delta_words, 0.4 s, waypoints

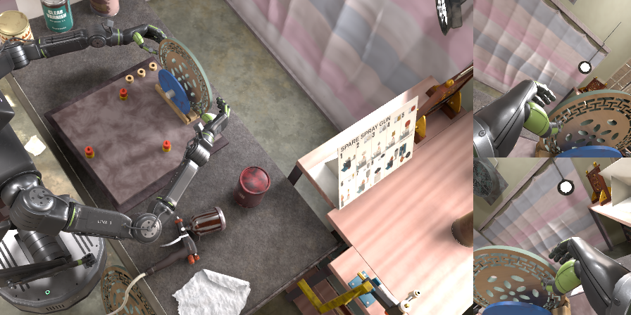R 146 1412 925, -28 24 93, 94 -11 31, 46, tips 15 17 124, 21 77 126, 4 77 125, -12 78 122, -28 79 109. L -47 1409 1154, 87 25 -43, -46 11 -88, 45, tips 15 -17 124, 21 -77 126, 4 -77 125, -13 -78 122, -28 -80 109. Base. Camera 2452, 15 88 45, 99 -17 0

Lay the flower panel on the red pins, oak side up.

R left 14 down 4 away 16 tipaway 0 close 16t500507500i500491500m500491500r500491500l500490500 L right 14 down 6 near 18 tipaway 0 close 18t500492500i500512500m500509500r500510500l500511500 B501500500
